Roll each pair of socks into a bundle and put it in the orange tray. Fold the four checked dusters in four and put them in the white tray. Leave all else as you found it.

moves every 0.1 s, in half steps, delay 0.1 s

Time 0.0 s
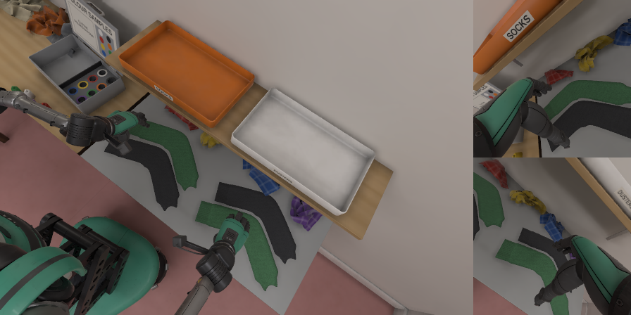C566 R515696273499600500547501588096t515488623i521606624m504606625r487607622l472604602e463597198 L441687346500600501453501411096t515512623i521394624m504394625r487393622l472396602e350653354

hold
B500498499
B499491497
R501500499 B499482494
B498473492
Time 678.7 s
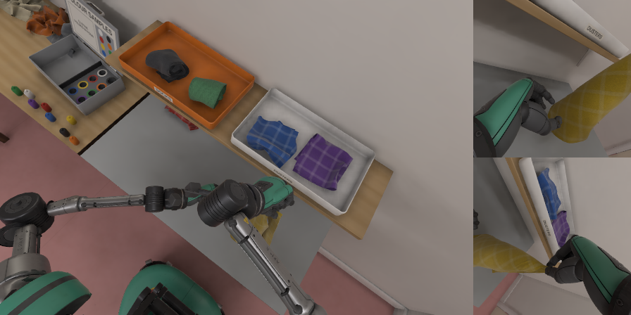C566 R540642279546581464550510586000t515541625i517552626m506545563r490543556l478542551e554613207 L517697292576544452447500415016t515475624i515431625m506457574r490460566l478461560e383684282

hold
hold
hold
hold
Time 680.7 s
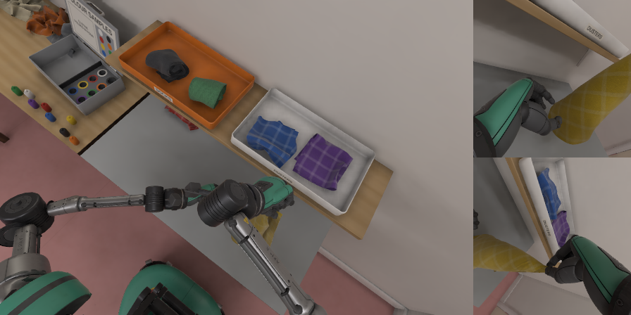C566 R540642279546581464550510586000t515541625i517552626m506545563r490543556l478542551e554613207 L517697292576544452447500415016t515475624i515431625m506457574r490460566l478461560e383684282

hold
hold
hold
hold
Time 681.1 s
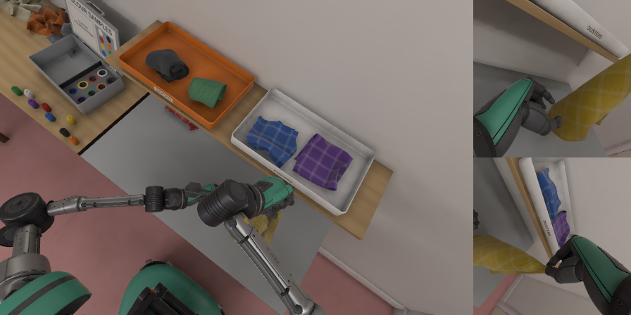C566 R540642279546581464550510586000t515541625i517552626m506545563r490543556l478542551e554613207 L517697292576544452447500415016t515475624i515431625m506457574r490460566l478461560e383684282

hold
hold
hold
R500500500500492500500e500488490 L498498501
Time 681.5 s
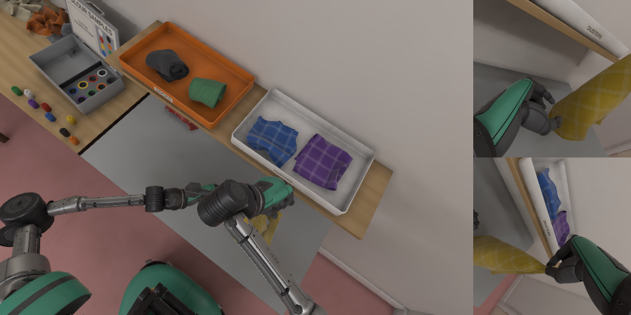C566 R540642279546581464550510586000t515541625i517552626m506545563r490543556l478542551e554613207 L517697292576544452447500415016t515475624i515431625m506457574r490460566l478461560e383684282

R499500498498484501500 L498498504500502500500
R499498496497476500500 L496498505500504500500
R499498496499470498500 L496500505500504500500
R499500496499466498500 L497500507500504500500
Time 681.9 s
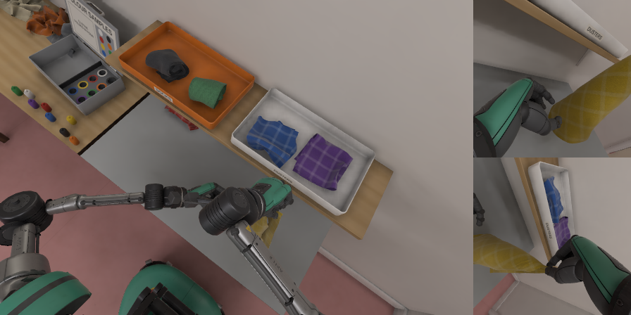C566 R540642279551581470537511592000t515541625i517552626m506545563r490543556l478542551e556612204 L516697293575544451445500416016t515475624i515431625m506457574r490460566l478461560e383682283

R499500496497466500500 L497498507500506500500
R499500496498468501500 L495498506500506500500
R499500496498468501500 L495498506500504500500
R498498494497468500500 L496498508500504500500
